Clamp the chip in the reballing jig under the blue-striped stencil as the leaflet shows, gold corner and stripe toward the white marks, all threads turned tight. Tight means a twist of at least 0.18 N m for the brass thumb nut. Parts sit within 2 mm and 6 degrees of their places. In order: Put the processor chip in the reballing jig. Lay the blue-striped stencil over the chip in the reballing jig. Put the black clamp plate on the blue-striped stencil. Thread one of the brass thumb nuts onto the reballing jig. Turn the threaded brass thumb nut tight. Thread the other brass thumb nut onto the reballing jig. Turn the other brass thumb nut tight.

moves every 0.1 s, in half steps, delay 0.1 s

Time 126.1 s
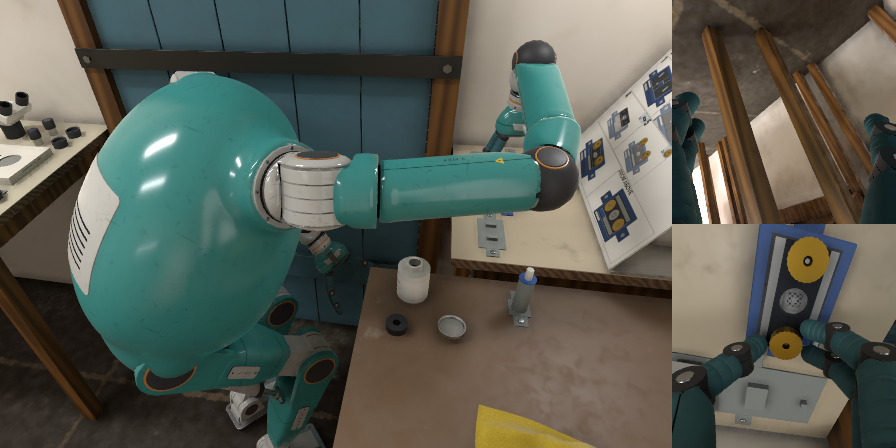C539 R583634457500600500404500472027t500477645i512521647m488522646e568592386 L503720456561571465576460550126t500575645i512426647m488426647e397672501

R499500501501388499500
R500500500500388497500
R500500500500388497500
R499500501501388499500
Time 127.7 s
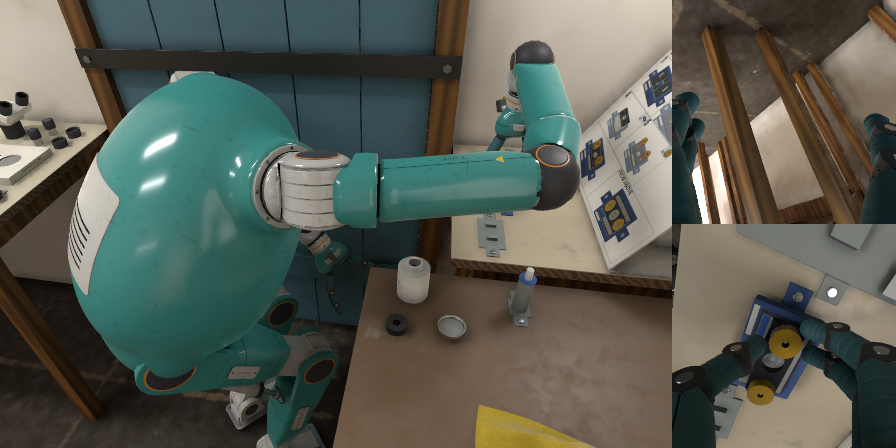C539 R583634457500600500590500544027t500477645i512521647m488522646e568591385 L503720456561571465576460550126t500575645i512426647m488426647e397672501

R501500499500388497500
R501500499500396497500
R500500500500434500500
R500500500
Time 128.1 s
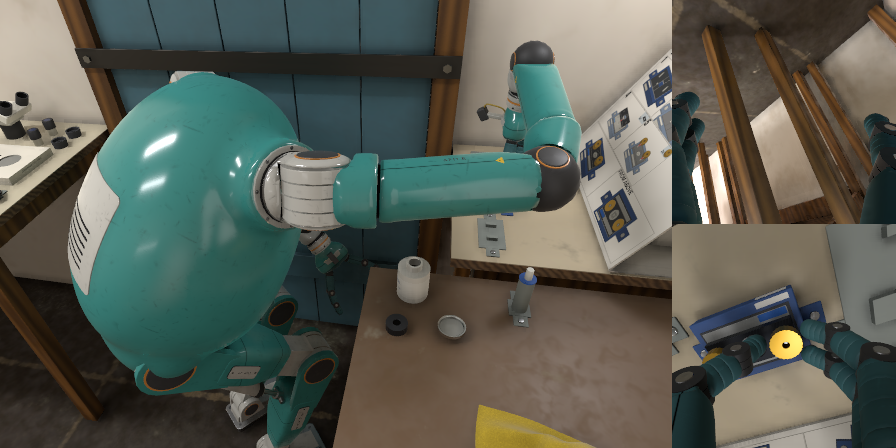C539 R583634457500600501534500594027t500477645i512521647m488522646e568591385 L503720456561571465576460550126t500575645i512426647m488426647e397672501

R500500500500496500500
hold
Rt500504500i500495499m500497500
R500500500500506500500t500505500i500494499m500496500
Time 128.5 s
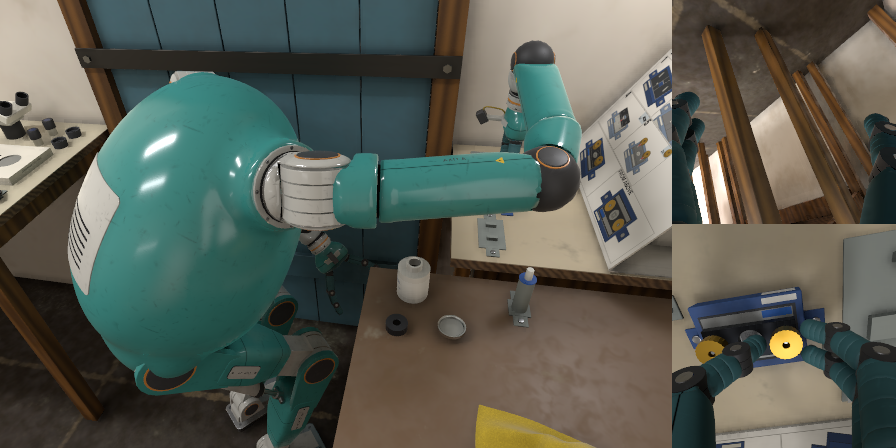C539 R583634457500600501529500596026t500478645i512520647m488521646e568591385 L503720456561571465576460550126t500575645i512426647m488426647e397672501

R500500500500514500500i500495500m500496500
R500500500499528501500t500505500i500501500m500496500
R499500499499544501500t500499500i500501500m500496500
R499500501500566500500t500501500i500499500m500501500
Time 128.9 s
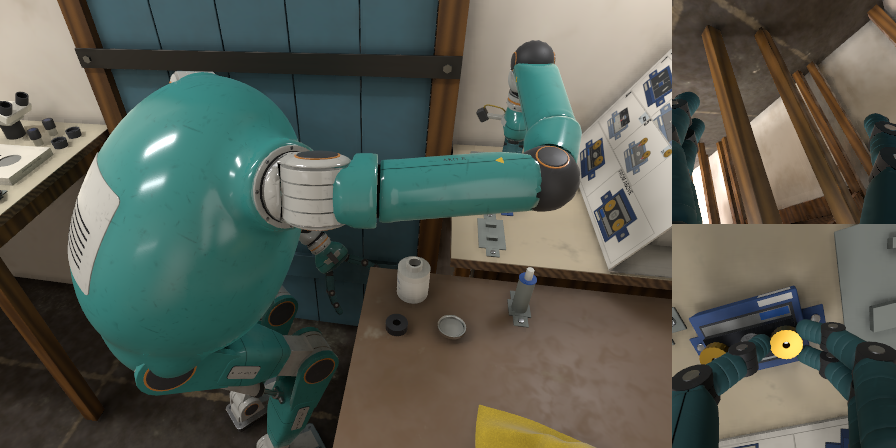C539 R583634457499600500548500588020t500481646i512519647m488518647e568591385 L503720456561571465576460550126t500575645i512426647m488426647e397672501

R499500501500584500500t500505498i500494499m500497499
R499500501500602503500t500509497i500492498m500494498
R500500500500614503500t500512495i500491497m500491497
R500500500499618501500t500510496i500493497m500492497
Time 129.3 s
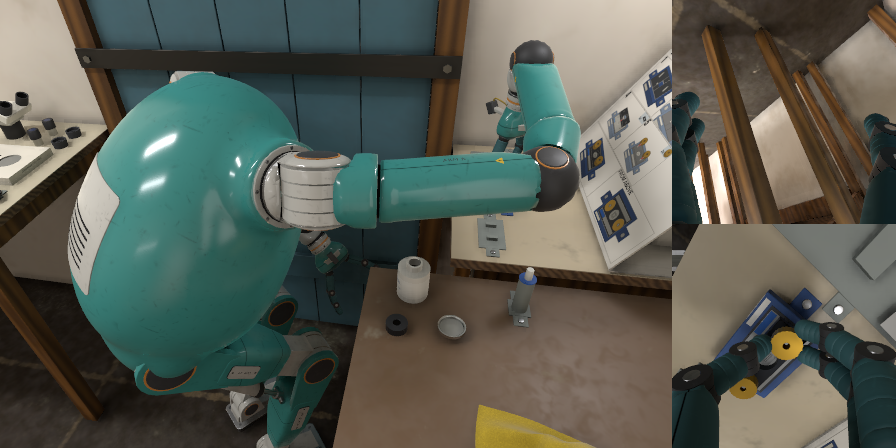C539 R583634457499600500594500534017t500483645i512516647m488517646e568592385 L503720456561571465576460550126t500575645i512426647m488426647e397672501

R500500500499620501500t500510496i500492497
R500500500499620501500e500494500
R500500500500620503500
R501500499500620503500
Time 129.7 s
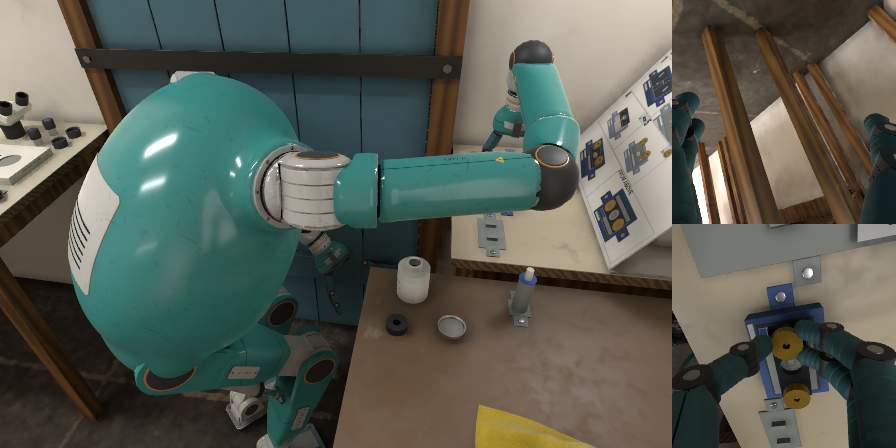C539 R583634458500600500586500449017t500483645i512516646m488517646e568591386 L503720456561571465576460550126t500575645i512426647m488426647e397672501

R501498499500620503500
R500498500499620501500
R500500500499620501500
R500500497499620501500
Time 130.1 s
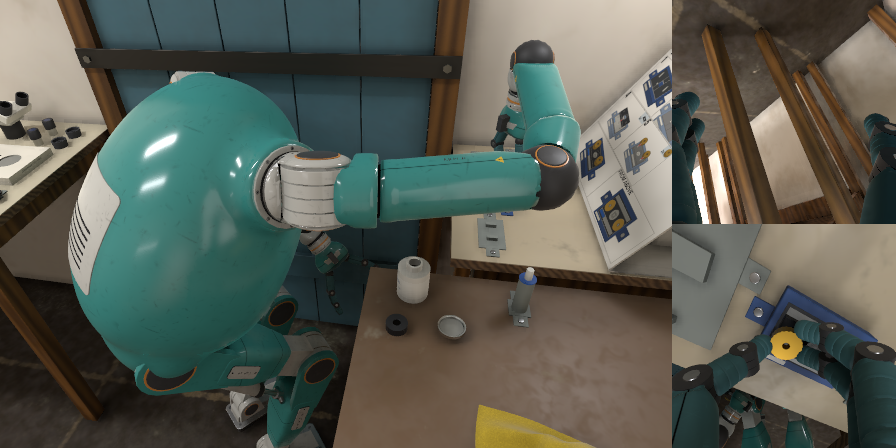C539 R583634458500600500515500401017t500483645i512516646m488517646e568591386 L503720456561571465576460550126t500575645i512426647m488426647e397672501

R500498497500620503500
R499498499500620503500
R499500499499620501500
R499498499499620501500
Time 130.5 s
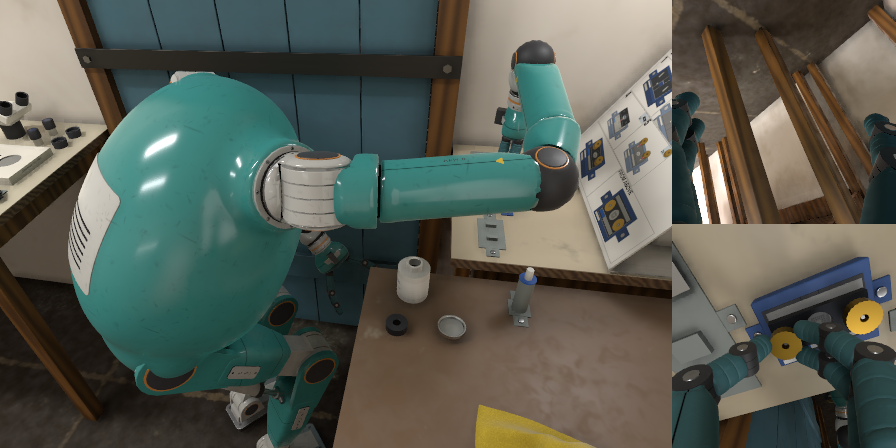C539 R583634458500600500432500426017t500482645i512516646m488516646e568592386 L503720456561571465577460550126t500575645i512426647m488426647e397672501

R499498499500620503500
R499498499501620501500
R499498499500620500500
R499498499500620503500e500494497
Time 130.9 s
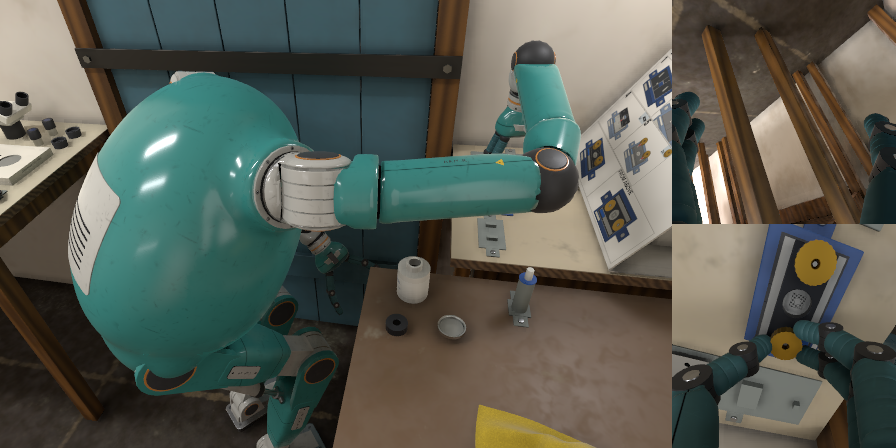C539 R583634457500600500400500506017t500482645i512516646m488517646e568592386 L503720456561571465576460550126t500575645i512426647m488426647e397672501

R499498499500620503500
R499498499500620503500
R500498500499620501500
R500498500499620501500
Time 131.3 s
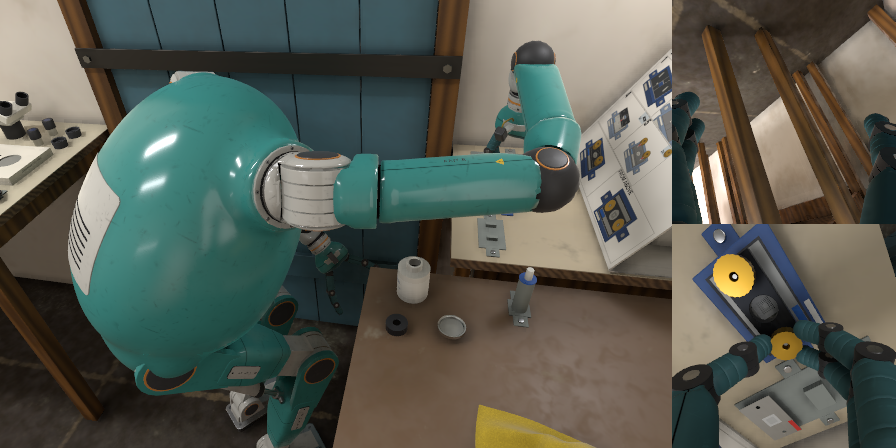C539 R583634457500600500442500581017t500483645i512516646m488517646e568592386 L503720456561571465576460550126t500575645i512426647m488426647e397672501

R500498500501612501500
R500498500501572501500
R500498500t500509497i500495498m500494498
Rt500510497i500494498m500493498
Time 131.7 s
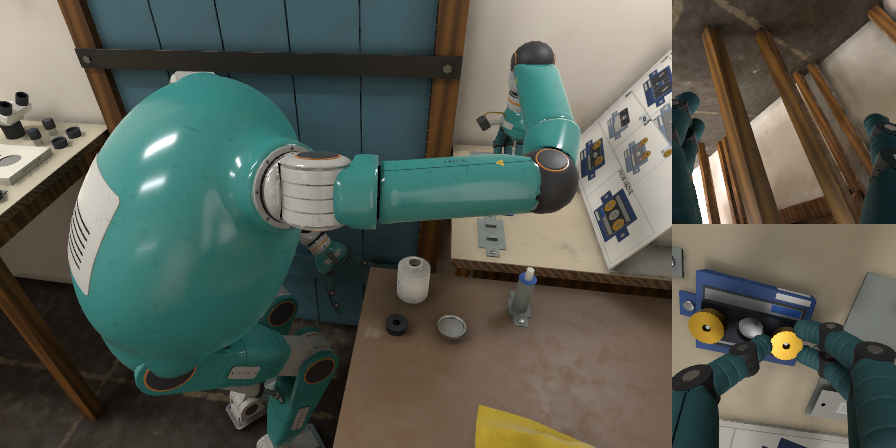C539 R583634457499600500492500600017t500482645i512516646m488517646e568592385 L503720456561571465576460550126t500575645i512426647m488426647e397672501

Rt500507498i500496499m500495499
hold
Ri500495498
hold
R501498501
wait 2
Rt500504499i500497499m500497499
R500498500500494500500t500501500i500500501m500501500
R500498500500482500500t500499500i500502500m500502500
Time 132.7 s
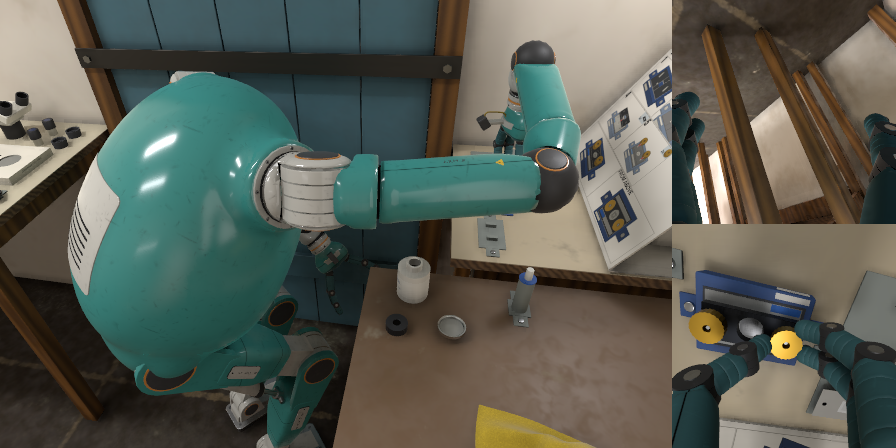C539 R583634457499600500490500599019t500482646i512517647m488517647e568592386 L503720456561571465576460550126t500575645i512426647m488426647e397672501

R501498501501466499500t500497500i500503500m500503500
R501500501500440497500t500497499i500503499m500503500
R500502500499418499500
R500502500499402499500t500498500i500502500
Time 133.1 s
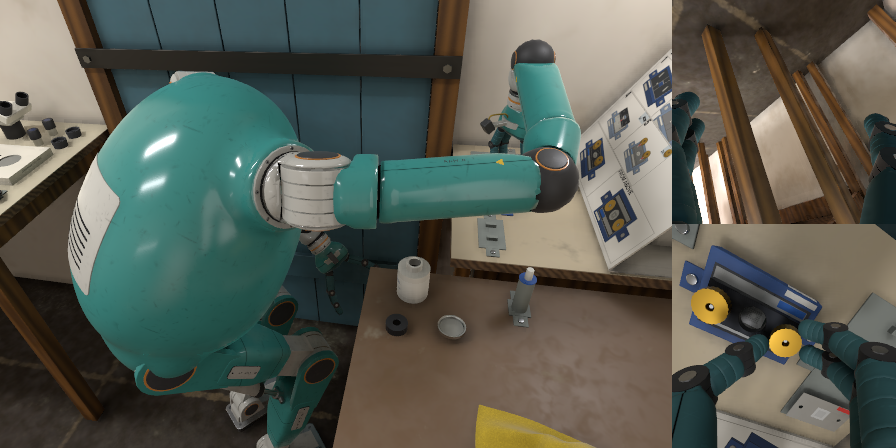C539 R583634457500600500450500587025t500479645i512520646m488521647e568592386 L503720456561571465576460550126t500575645i512426647m488426647e397672501

R501500501501392499500t500499500
R501500501501388499500
R500502500499388499500
R500502500499388499500
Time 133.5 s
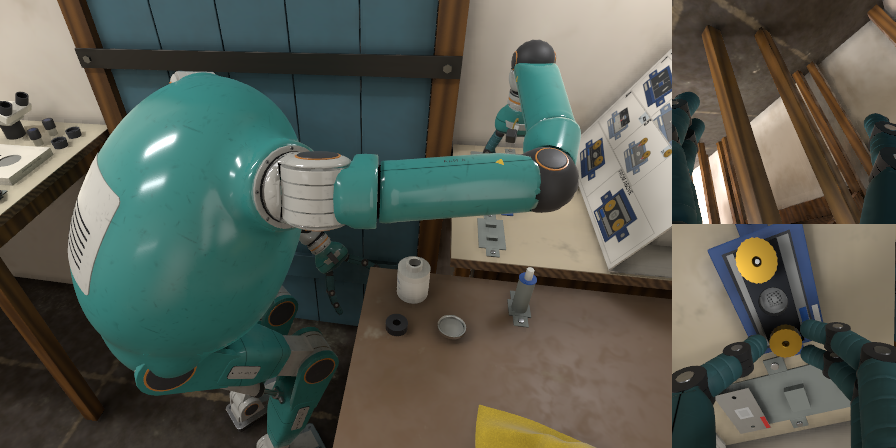C539 R583634457500600500403500524027t500478645i512521647m488521647e568592386 L503720456561571465576460550126t500575645i512426647m488426647e397672501

R501500501501388499500
R500498503501388499500
R499500501500388497500
R499500501500388497500
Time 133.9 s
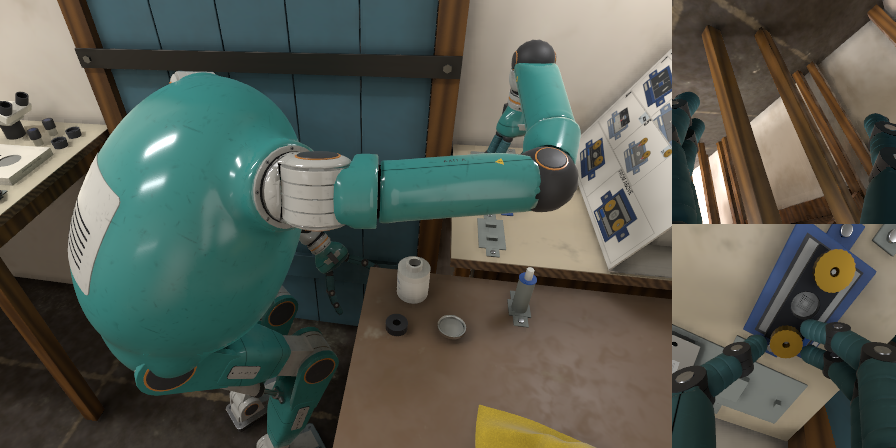C539 R583634458500600500417500444027t500478645i512521647m488521647e568592386 L503720456561571465576460550126t500575645i512426647m488426647e397672501

R499500501501388499500e500492497
R500500500500390500500
R500500500500390497500
R497500500500388497500
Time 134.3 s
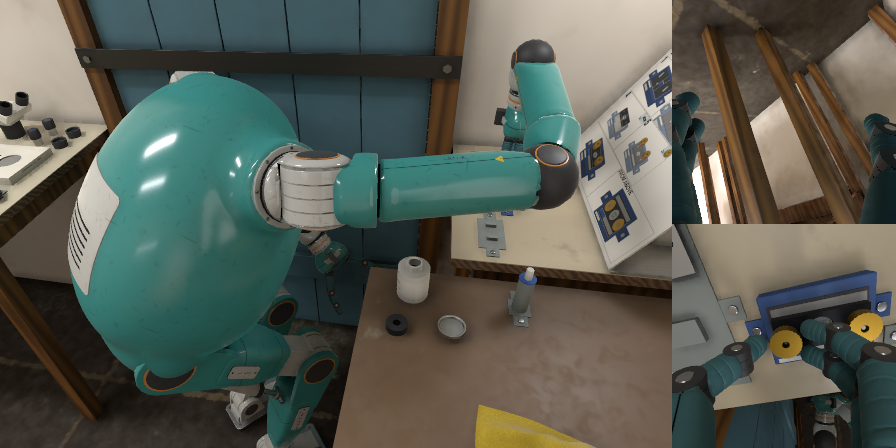C539 R583634458500600500484500401027t500478645i512521647m488521647e568591386 L503720456561571465576460550126t500575645i512426647m488426647e397672501

R499500499500388497500
R499500499501388499500
R500500500500388500500
R500500500499388499500
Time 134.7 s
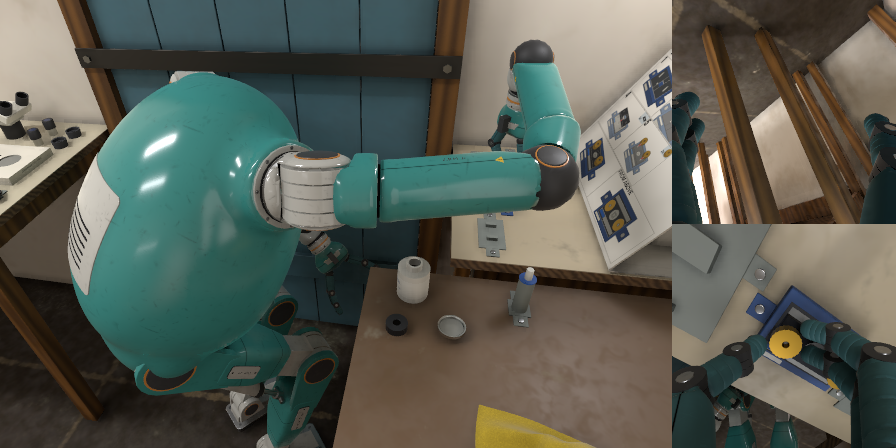C539 R583634458500600500563500422027t500478645i512521647m488521647e568591386 L503720456561571465576460550126t500575645i512426647m488426647e397672501

R499500499500388497500
R499500499501388499500
R500500497501388499500
R499500499501388499500
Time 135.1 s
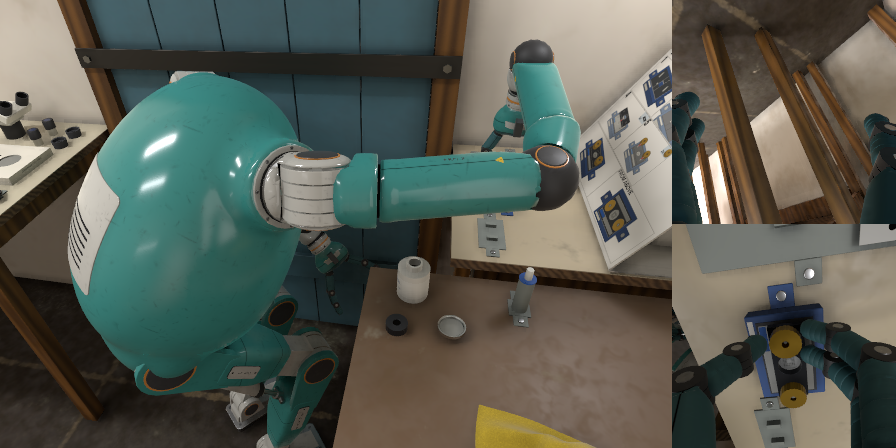C539 R583634458500600500600500494027t500478645i512521647m488521647e568591386 L503720456561571465576460550126t500575645i512426647m488426647e397672501

R500500500500388497500
R501500499499388499500
R501500499499388499500
R501500499501390499500
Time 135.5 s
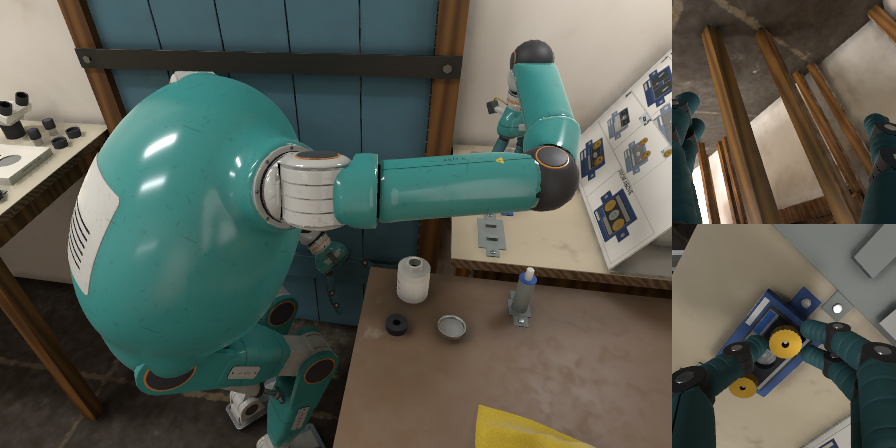C539 R583634457500600500572500569027t500478645i512521647m488521647e568591386 L503720456561571465576460550126t500575645i512426647m488426647e397672501

R500500500501396499500
R500500500500434500500
R500500500500476500500
hold
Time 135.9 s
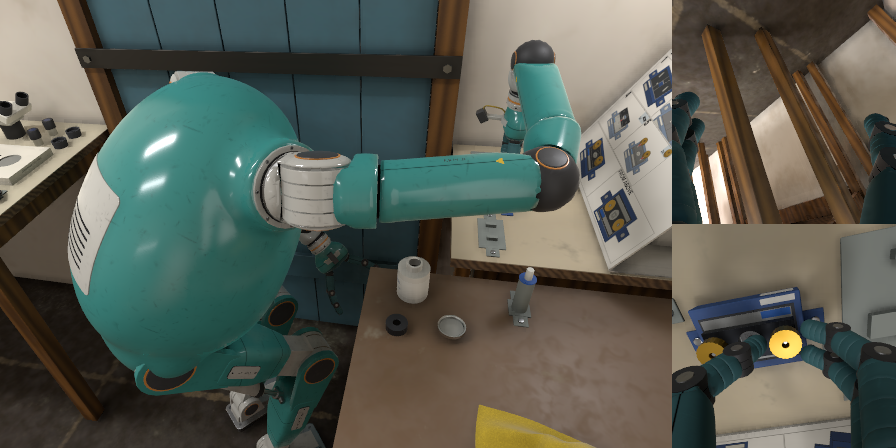C539 R583634457499600500530500595027t500478645i512521647m488521647e568592385 L503720456561571465576460550126t500575645i512426647m488426647e397672501

hold
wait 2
R500502500
hold
hold
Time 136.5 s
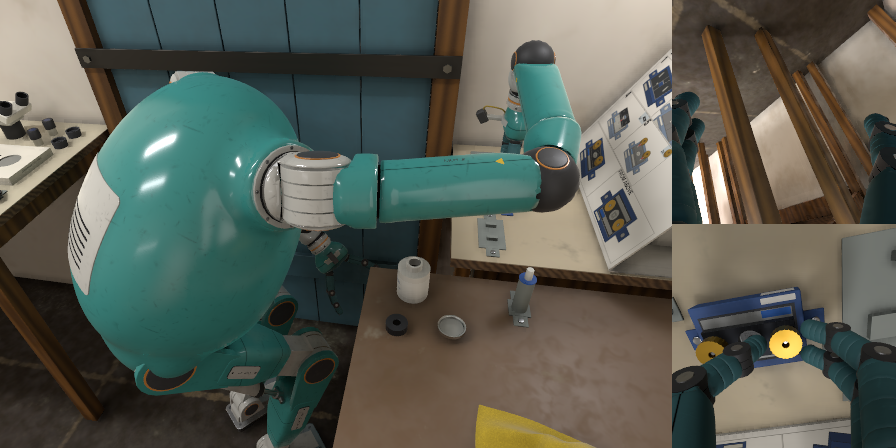C539 R583634457499600500531500595027t500478645i512521647m488521647e568592385 L503720456561571465576460550126t500575645i512426647m488426647e397672501

hold
R500500500500506500500t500505500i500495500m500495500
R500500500500514500500
R500500500500526500500i500495500m500495500
R500500500500542500500t500499500i500499500m500494500e500492497
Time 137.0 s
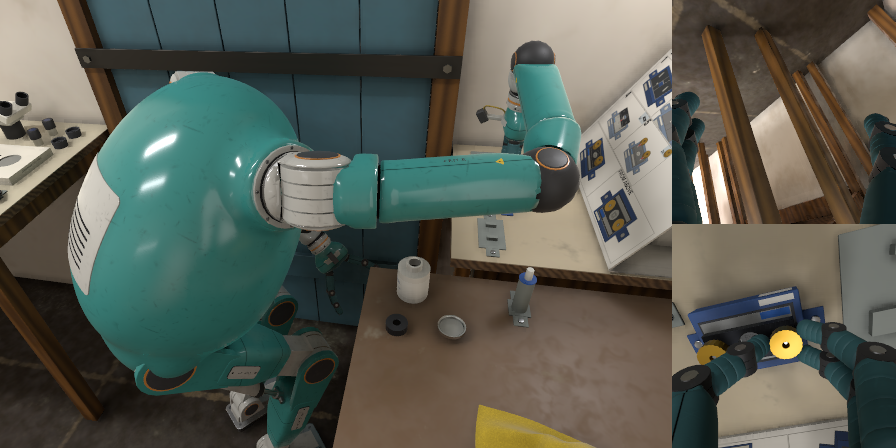C539 R583634457500600500540500592020t500481646i512518647m488517647e568592385 L503720456561571465576460550126t500575645i512426647m488426647e397672501

R499500501499566501500t500502499i500498499m500498499
R497500500499586501500t500507498i500495498m500496498
R497500500500602503500t500509497i500494498m500494497
R499500501501612501500
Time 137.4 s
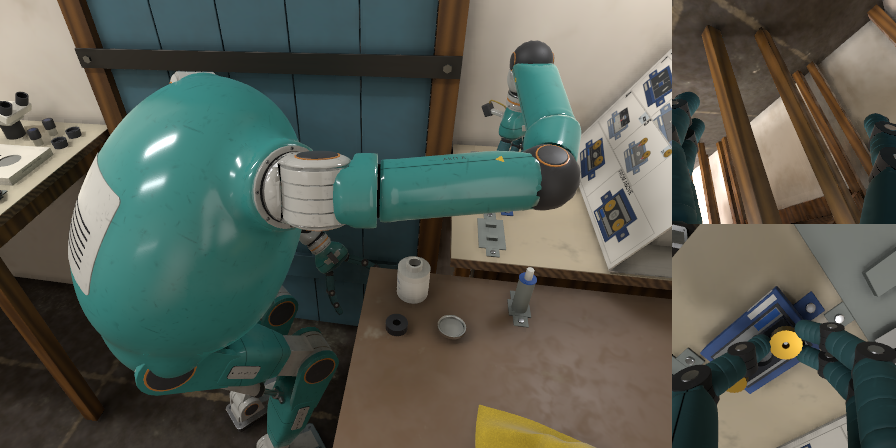C539 R583634457500600500585500553018t500482645i512517646m488517647e568591385 L503720456561571465576460550126t500575645i512426647m488426647e397672501

R499500501499618501500i500494498m500493497
R499498501499620501500t500509497i500493498m500492497
R501498501500620503500m500491497
R501500501501620501500t500510496i500492497
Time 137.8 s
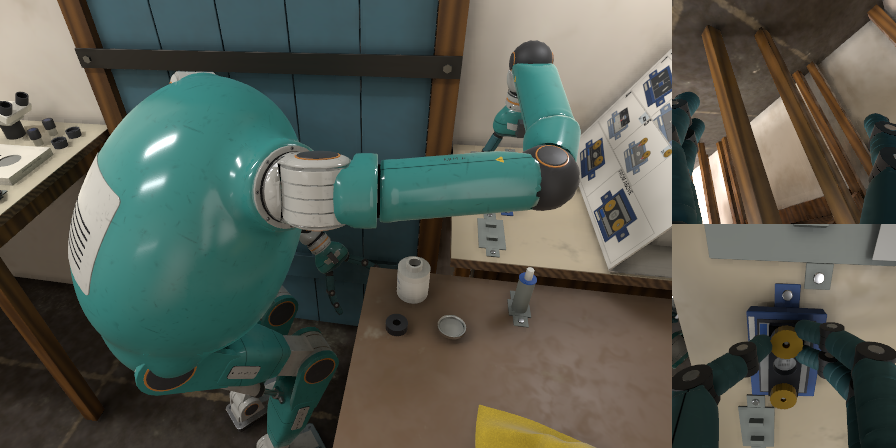C539 R583634458499600500595501468017t500482645i512516646m488516646e568591386 L503720456561571465576460550126t500575645i512426647m488426647e397672501

R500500500500620500500
R500498500499620501500
R501498501500620503500
R501498501500620503500
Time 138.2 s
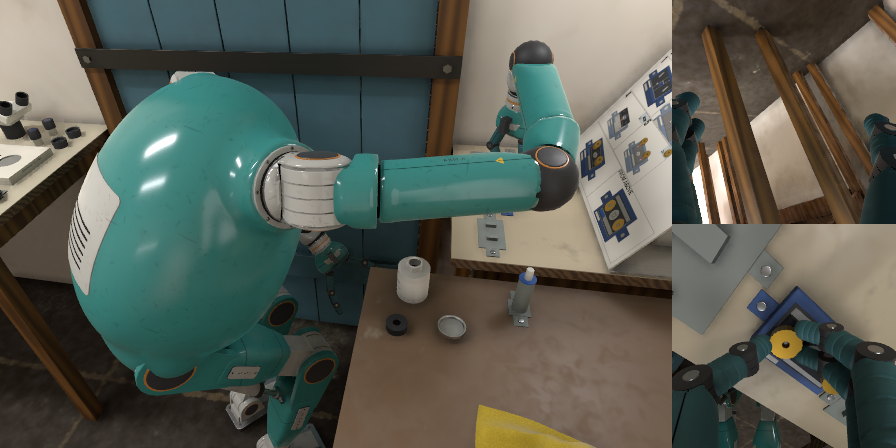C539 R583634458500600500535500406017t500482645i512516646m488516646e568592386 L503720456561571465576460550126t500575645i512426647m488426647e397672501

R501498499499620501500
R501500499499620501500
R501498499499620501500e500494500
R501498499500620503500
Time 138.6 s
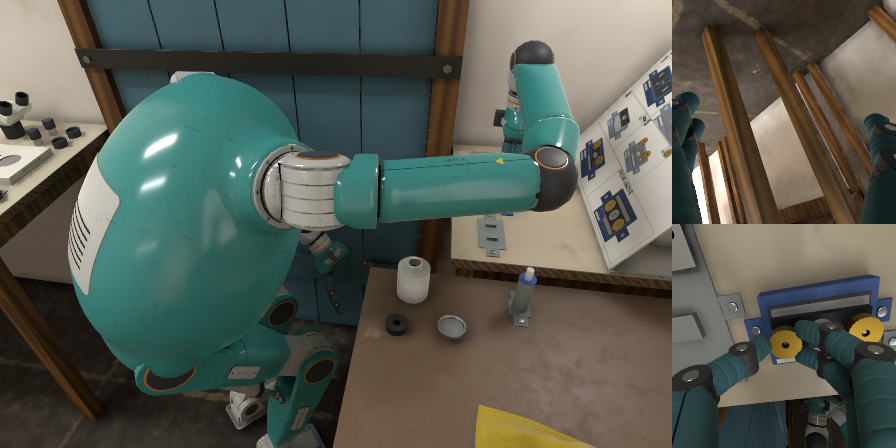C539 R583634458500600500450500414017t500482645i512516646m488516646e568592386 L503720456561571465576460550126t500575645i512426647m488426647e397672501

R501498499501620501500
R500498497500620500500
R500498497499620501500
R500498497500620503500
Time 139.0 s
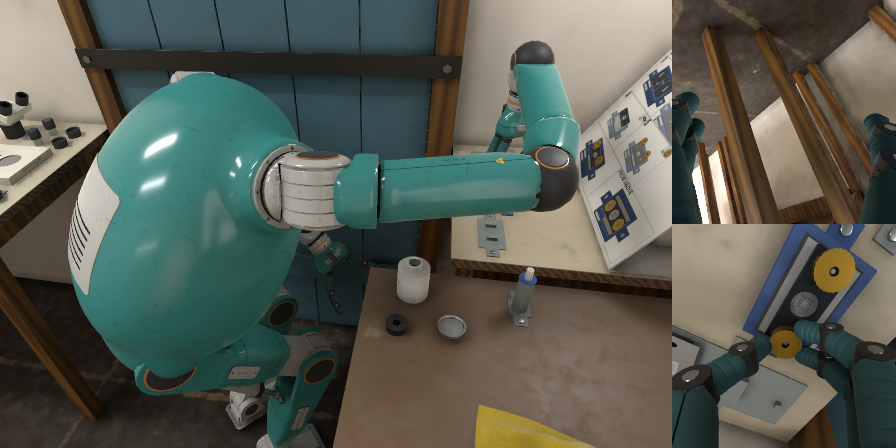C539 R583634458500600500401500484017t500482645i512516646m488516646e568592386 L503720456561571465576460550126t500575645i512426647m488426647e397672501

R500498497500620503500
R499498499500620503500
R499498499499618501500
R499498499499618501500
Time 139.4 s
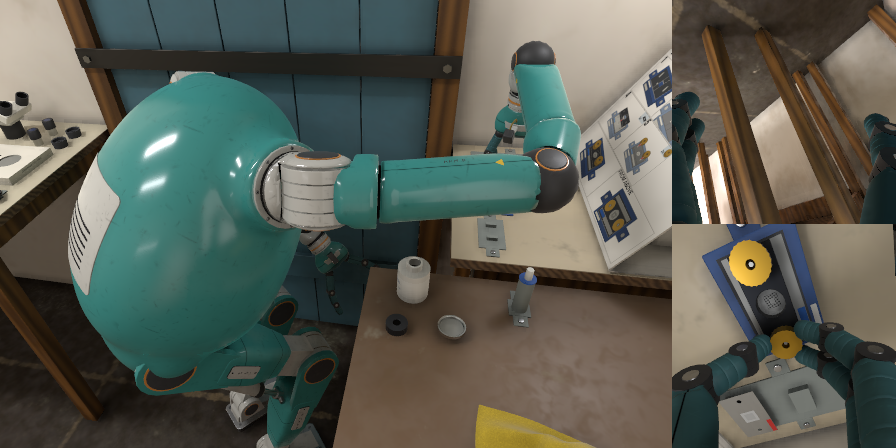C539 R583634457500600500425500566017t500482645i512516646m488516646e568592386 L503720456561571465576460550126t500575645i512426647m488426647e397672501

R499498499500620503500
R499498499501612501500
R499498499500570500500
R499498499500526500500
